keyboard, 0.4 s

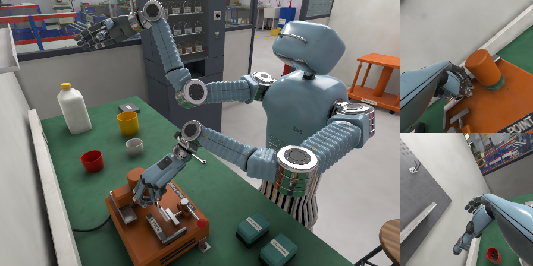R -380 142 836, -57 35 -74, -76 12 64, 108, tips 16 23 126, 25 155 127, 7 155 127, -11 156 122, -28 156 103. L -157 557 514, 1 100 0, 82 -1 57, 9, tips 17 -76 126, 26 -102 127, 6 -101 127, -10 -64 57, -22 -63 51. Camera 702, -1 53 85, 100 2 0

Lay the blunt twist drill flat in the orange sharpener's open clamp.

L> a2 f6 s1 x9
